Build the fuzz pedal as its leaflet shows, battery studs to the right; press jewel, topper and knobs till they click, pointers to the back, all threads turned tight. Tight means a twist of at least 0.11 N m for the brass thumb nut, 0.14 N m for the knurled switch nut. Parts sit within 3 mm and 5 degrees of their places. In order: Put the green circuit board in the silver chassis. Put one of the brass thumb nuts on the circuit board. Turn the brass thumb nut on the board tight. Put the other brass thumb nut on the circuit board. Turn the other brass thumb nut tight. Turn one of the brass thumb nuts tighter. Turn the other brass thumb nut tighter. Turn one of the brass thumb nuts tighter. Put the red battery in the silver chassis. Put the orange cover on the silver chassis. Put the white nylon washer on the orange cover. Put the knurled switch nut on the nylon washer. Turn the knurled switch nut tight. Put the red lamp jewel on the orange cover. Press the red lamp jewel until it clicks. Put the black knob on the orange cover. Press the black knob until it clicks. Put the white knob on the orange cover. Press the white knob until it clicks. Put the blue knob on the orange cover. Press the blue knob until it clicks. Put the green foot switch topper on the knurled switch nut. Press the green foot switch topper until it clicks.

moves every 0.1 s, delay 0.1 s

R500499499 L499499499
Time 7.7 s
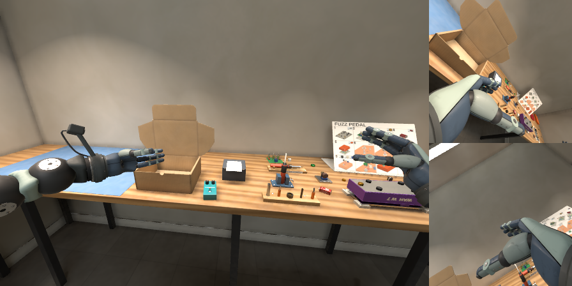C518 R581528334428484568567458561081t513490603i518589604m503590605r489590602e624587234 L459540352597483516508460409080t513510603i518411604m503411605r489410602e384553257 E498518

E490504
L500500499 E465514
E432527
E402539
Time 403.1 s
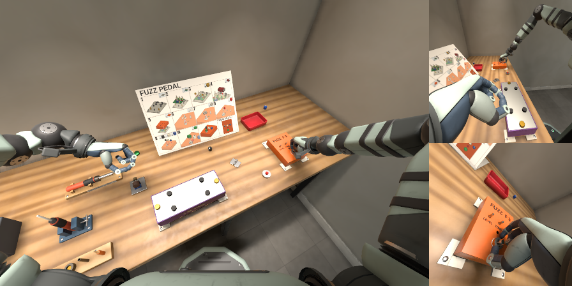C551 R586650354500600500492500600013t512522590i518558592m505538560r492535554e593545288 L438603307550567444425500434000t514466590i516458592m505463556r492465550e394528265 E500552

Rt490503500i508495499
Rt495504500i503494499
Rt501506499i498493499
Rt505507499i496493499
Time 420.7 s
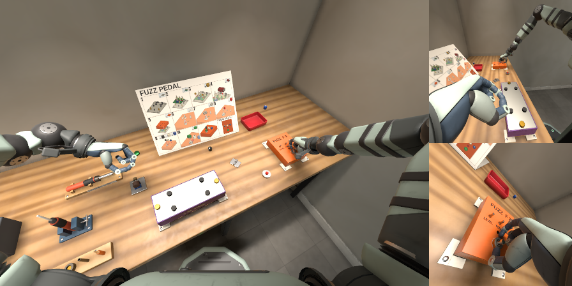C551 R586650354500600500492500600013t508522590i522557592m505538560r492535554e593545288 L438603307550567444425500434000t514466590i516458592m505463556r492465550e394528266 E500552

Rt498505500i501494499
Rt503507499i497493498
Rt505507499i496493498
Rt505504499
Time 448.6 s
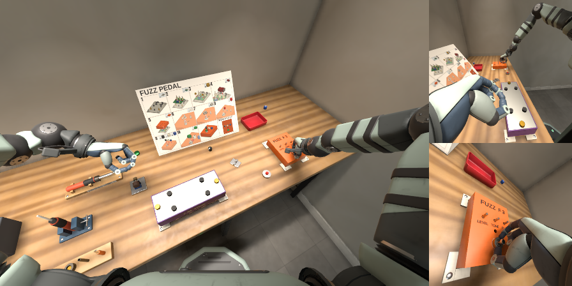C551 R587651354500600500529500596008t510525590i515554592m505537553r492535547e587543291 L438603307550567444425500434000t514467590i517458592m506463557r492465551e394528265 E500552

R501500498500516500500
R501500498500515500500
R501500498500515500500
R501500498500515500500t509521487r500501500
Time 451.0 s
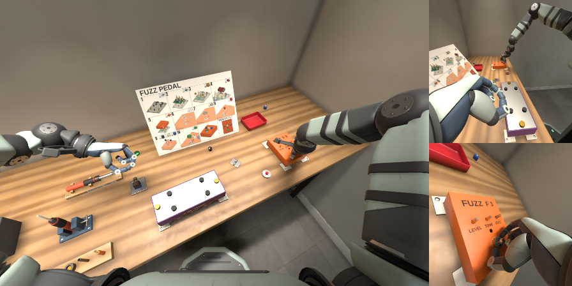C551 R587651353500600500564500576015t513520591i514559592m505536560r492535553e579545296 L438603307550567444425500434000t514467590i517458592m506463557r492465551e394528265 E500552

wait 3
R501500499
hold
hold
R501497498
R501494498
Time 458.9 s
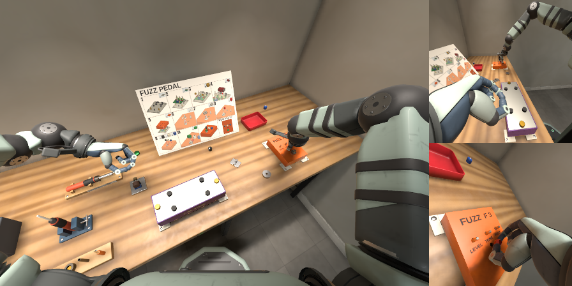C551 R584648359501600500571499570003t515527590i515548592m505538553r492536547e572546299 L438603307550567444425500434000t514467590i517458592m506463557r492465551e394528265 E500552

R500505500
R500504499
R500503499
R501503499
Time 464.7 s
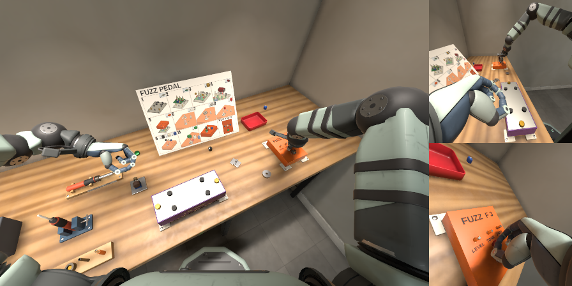C551 R584649360500600501571499570000t515533590i516542590m505537557r492535551e573546300 L438603307550567444425500434000t514467590i517458591m506463557r492465551e394529266 E500552

R500514498
R500514497i500499501
Rt500504499i500497500
hold
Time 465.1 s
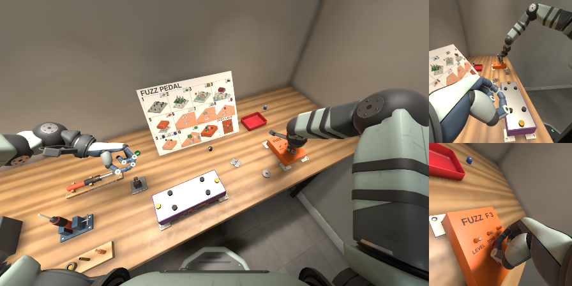C551 R584649361500600502571498570000t515533589i517542588m506536558r492535551e573547301 L438603308550567444425501434000t514467590i517458591m506463557r492465551e395529267 E500552

Rt500505499i500496500
Ri500496501m500500501
R500514496
R500516496
R500518496
R500519496
R500520496 Lt501497499i500503498
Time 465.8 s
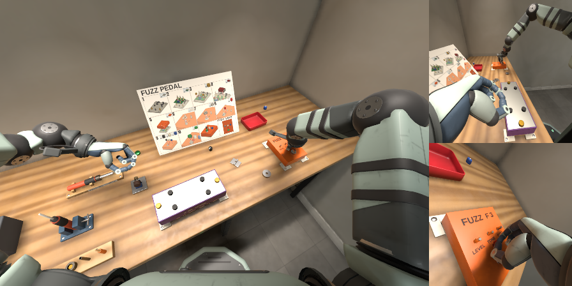C551 R585649362501600503571498570000t515532589i517542588m506536558r492535551e573548302 L438603308550567445425501434000t514467590i517458591m506463557r492465551e395529268 E500552

hold
Li500502499
hold
Lt500498499
R500520496
R500522496
R500523496
R500524496
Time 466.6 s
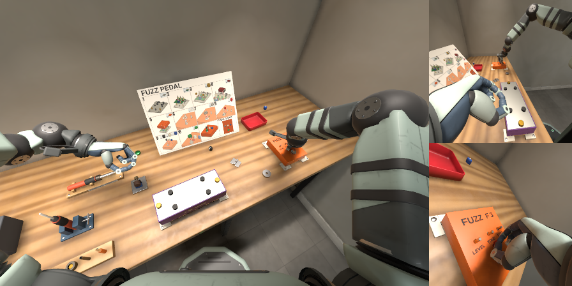C551 R585650362501600503571497570000t515532588i517541587m506536558r492535551e573548302 L438603308550567445425501434000t514467590i517458591m506463557r492465551e395529268 E500552

hold
Li500501499
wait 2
R500524495
R500525495
hold
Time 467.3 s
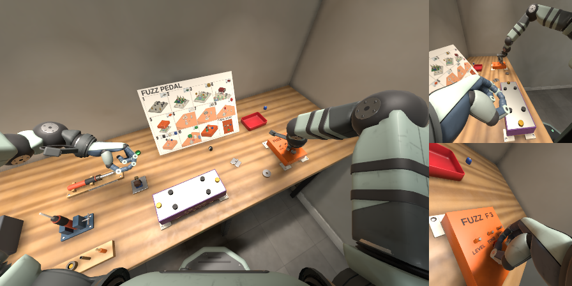C551 R585650362501600503571497570000t515531588i517541587m506536558r492535551e574548302 L438603308550567445425501434000t514467590i516457591m506463557r492465551e395529268 E500552

hold
R500525496
hold
R500520496t501510497
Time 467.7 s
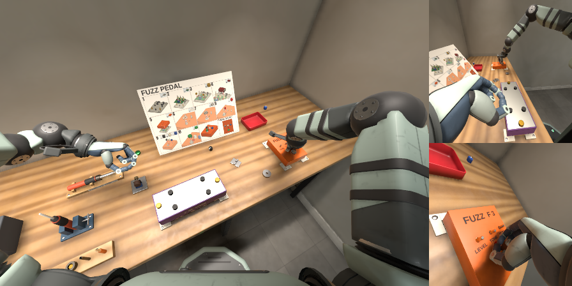C551 R584652362499600503571499571000t514530591i518535583m506536558r492535551e573549302 L438603308550567445425501434000t514467590i516457591m506463557r492465551e395529267 E500552

Rm500500499
Rt503509498i499502506
Rt503510497i499501506r500500499
R504518494m500501499
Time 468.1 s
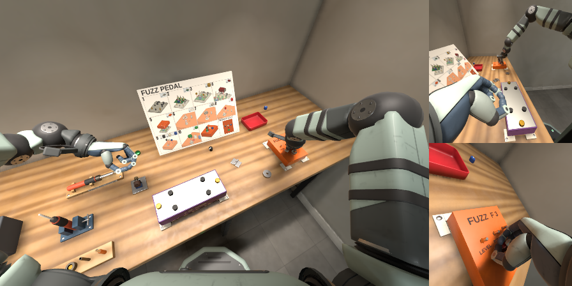C551 R584652362500600502571499571000t513530590i518535583m506536557r492535551e573550302 L438603308550567445425501434000t514467590i516457591m506463557r492465551e395529267 E500552

R504519494t503511496i499500505m500501498r500500499
R505521493t503512496r500500499
Rt504512496i500500505m500500498r500500498
R506521493r500501498
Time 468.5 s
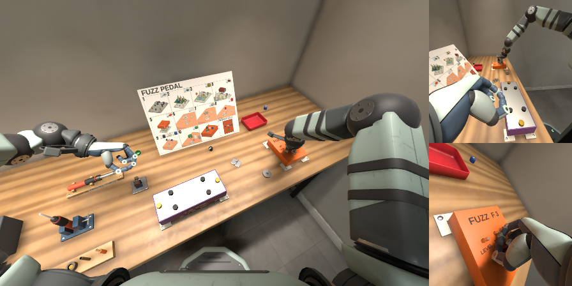C551 R584653362500600502571499571000t512531589i517535582m506537555r492535549e573550303 L438603308550567445425501434000t514467590i516457591m506463557r492465551e396529268 E500552

Rt504513496i500499505
Ri500498504m500500499
Rt505513496r500500499
Rm500500499
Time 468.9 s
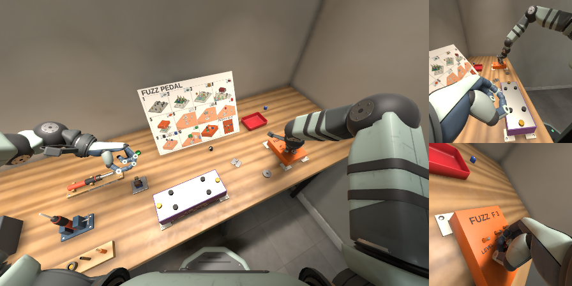C551 R584653362499600502571499571000t511532588i518535583m506537554r492536548e574550303 L439603308550567445425501434000t514467590i516457591m506463557r492465551e396529268 E500552

R503502501500500500500
Rm500501499
Rt506514494i500498502
Ri500497501
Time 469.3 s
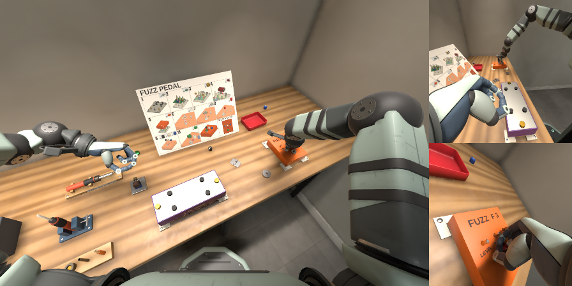C551 R582652362499600502571499571000t511532590i518535584m506538553r492536547e572549301 L438603307550567444425500434000t514467590i516457591m506463557r492465551e395528266 E500552

hold
Ri500498502m500500499r500501499
R505500494498500500500t505508497i499502504m500500498r500501498
R507493490497500499500t505505499i499504505m500500499r500501499
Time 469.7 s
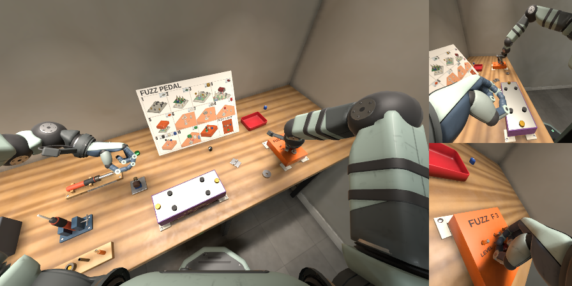C551 R583651360499600501571500571000t510532592i518535585m506538552r492537546e572548300 L438603307550567444425500434000t514467590i516457591m506463557r492465551e394528265 E500552

R508485491m500499502r500499502
R505479495t505509495i500501503m500499504r500498503
R501480498t504505498i498507505m500499505r500498504
R500485499m500499505r500499505
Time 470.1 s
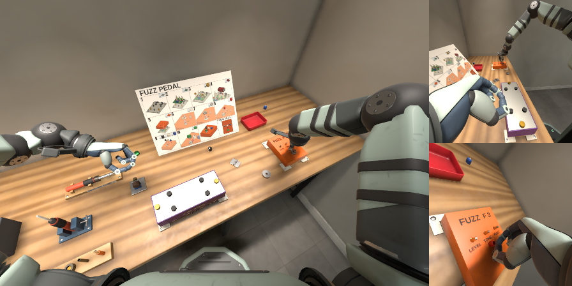C551 R584644359500600500571500571000t510532593i518536586m506537555r492535549e573542298 L438603307550567444425500434000t514467590i516457591m506463557r492465551e394528265 E500552

R500492499m500500505r500499505
Rm499500504
R501500499m499500503r500500503
Rm500500502
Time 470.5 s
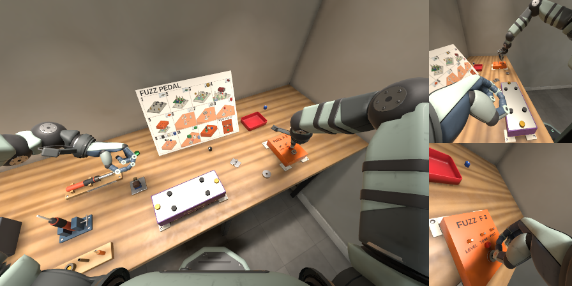C551 R584642359500600500571500571000t510533593i517538587m505536561r492534554e573541297 L438603307550567444425500434000t514467590i516457591m506463557r492465551e394528265 E500552

Rr500500501
Rm500500501
hold
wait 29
R500497498501500499500
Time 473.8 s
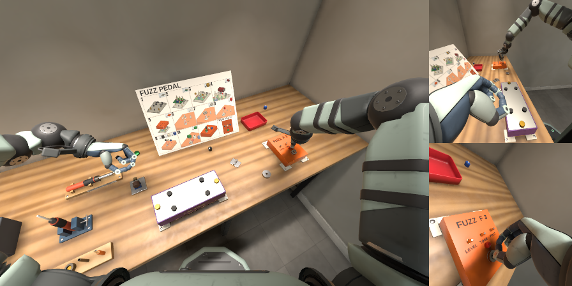C551 R584642359500600500571500571000t510533593i517538587m505536562r492534555e573541297 L438603307550567444425500434000t514467590i516457591m506463557r492465551e394528265 E500552

R499495498503500497500
R499495498504500497500
R500495498503500498500
R500497498
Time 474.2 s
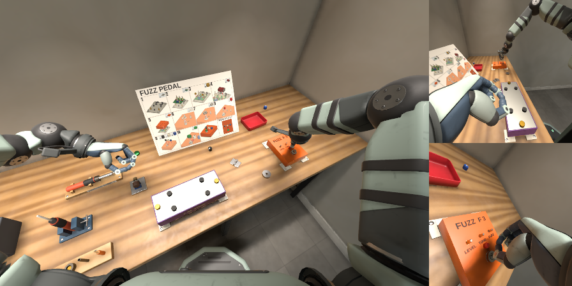C551 R584640358504600504571494571000t510533593i517538587m505536562r492534555e572539296 L438603307550567444425500434000t514467590i516457591m506463557r492465551e394528265 E500552

hold
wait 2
Rt504503499i499503502
Rt516508499i497515510m500500507r500499503
Rt532519495i497546515m498514532r499501519
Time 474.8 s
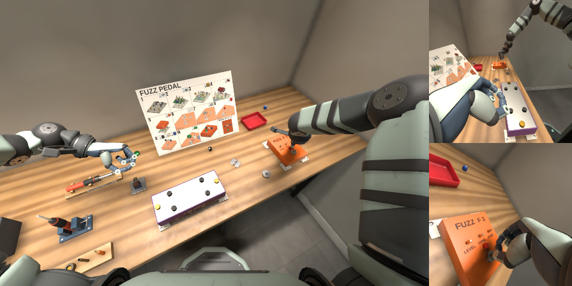C551 R584640358504600504571494571000t512533594i517539587m505536564r492534556e571539296 L438603307550567444425500434000t514467590i516457591m506463557r492465551e394528265 E500552

Rt540531486i501570504m497554542r497529543
Rt529538476i507564486m496583520r494573533
Rt508537473i507538481m501576490r494585503
Rt495527479i505515488
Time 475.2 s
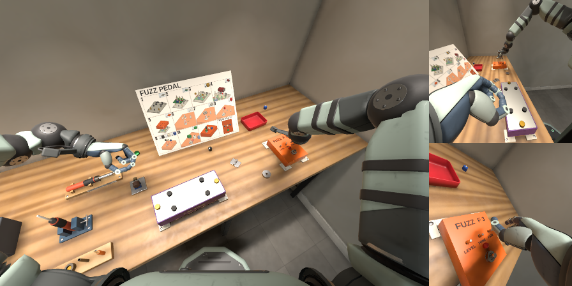C551 R584640358504600504571494571029t556573573i520615587m502613599r486598598e571539296 L438603307550567444425500434000t514467590i516457591m506463557r492465551e394528265 E500552

Rt496513488i502500500m502509493r500515492
Rt498501500i497486512m500490508r501499501
Rt498486509i492461522m499453517r501474514
Rt489473512i493438519m500423495r504435505
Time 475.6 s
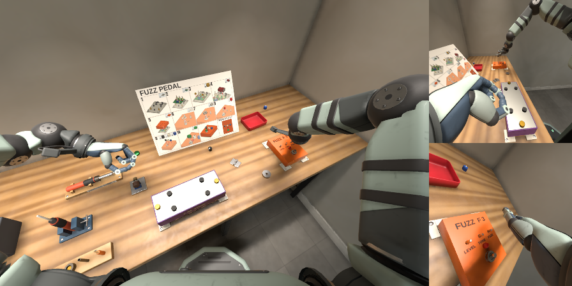C551 R584640358504600504571494571010t549582567i517602597m503607601r486609592e571539296 L438603307550567444425500434000t514467590i516457591m506463557r492465551e394528265 E500552

Rt478464505i497440508m502429467r506424473
Rt473465496i500461499m503461462r504449457
Rt481478494i500484497r502483465
Rt489488495i500496499m500498493
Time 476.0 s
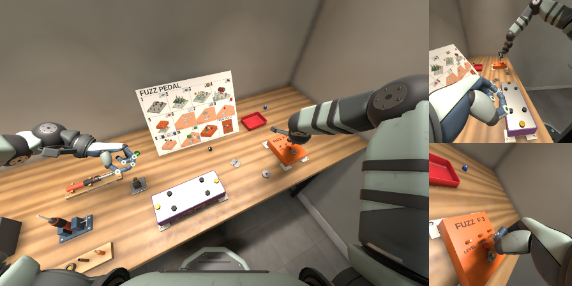C551 R584640358504600504571494571000t523542570i514544606m505537568r491534560e571539296 L438603307550567444425500434000t514467590i516457591m506463557r492465551e394528265 E500552

Rt497497498m500499495r500499495
R501501499500500499500t498497499i501497499m500500496
R501504499
R501507499
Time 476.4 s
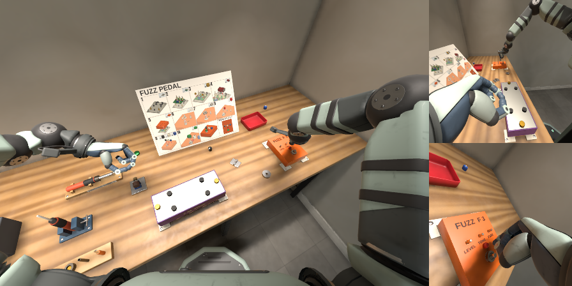C551 R584641358505600504571493571000t518538568i515541605m505536563r491533555e571540297 L438603307550567444425500434000t514467590i516457591m506463557r492465551e394528265 E500552

R501507499501500500500m500500499
R501506498
R501503498
hold
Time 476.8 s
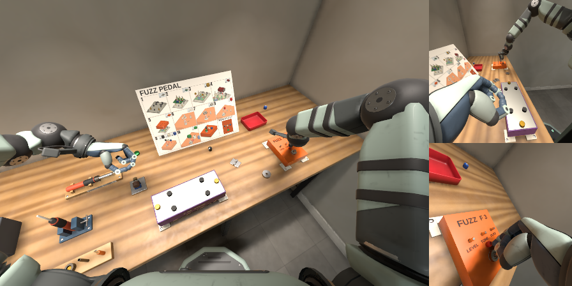C551 R584644358505600505571493570000t518537568i515540604m505536562r491533555e571542298 L438603307550567444425500434000t514467590i516457591m506463557r492465551e394528265 E500552

hold
R500500500
R499500501
R499501501
R500502499
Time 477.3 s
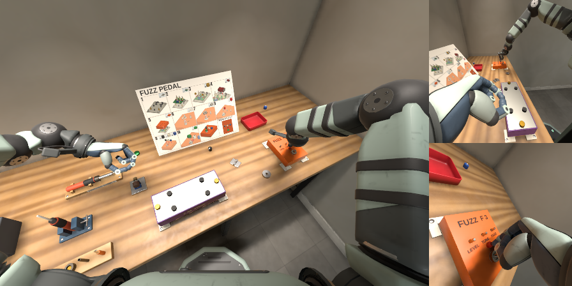C551 R584644359505600505571493570000t518537568i515540604m505536562r491533555e571542298 L438603307550567444425500434000t514467590i516457591m506463557r492465551e394528265 E500552

R500503498
R501504498
R501505499
R501505499i499503501
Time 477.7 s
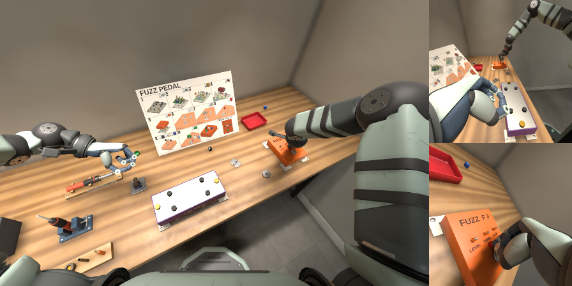C551 R584645359505600505571492570000t518537568i515539604m505536562r491533555e571543299 L438603307550567444425500434000t514467590i516457591m506463557r492465551e394528266 E500552

R501507498i499503501
R501509497
hold
R502509497
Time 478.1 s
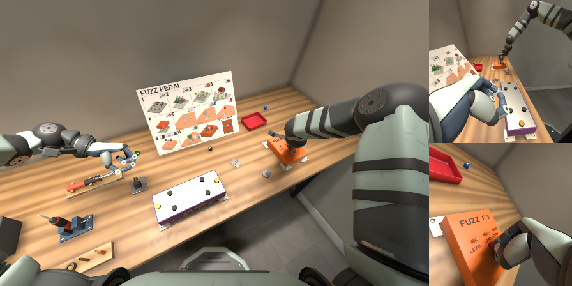C551 R584646360506600506571492570000t518537568i515538604m505536562r491533555e571544300 L438603307550567444425500434000t514467590i516457591m506463557r492465551e395529266 E500552

hold
R501509497
hold
R501510496i499505502
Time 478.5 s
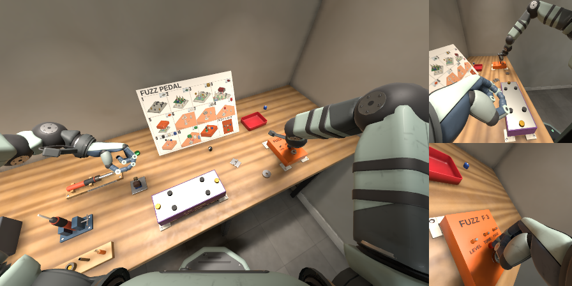C551 R584646360505600506571492570000t518537568i515538603m505536562r491533555e571544300 L438603308550567444425500434000t514467590i516457591m506463557r492465551e395529266 E500552

R502512497
R502513496
R501514496i499506502
Ri499507502
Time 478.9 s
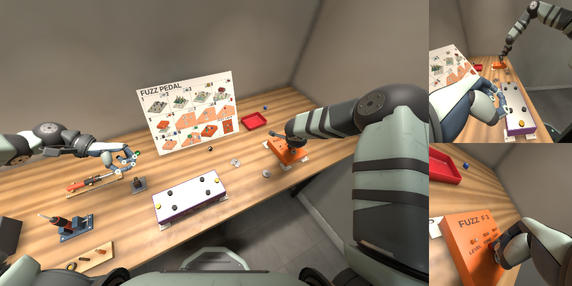C551 R585646361506600507571491570000t518537568i515536603m505536562r491533555e571545300 L438603308550567445425501434000t514467590i516457591m506463557r492465551e395529267 E500552

Ri498508502
hold
Ri498510503
R500513495i498510504
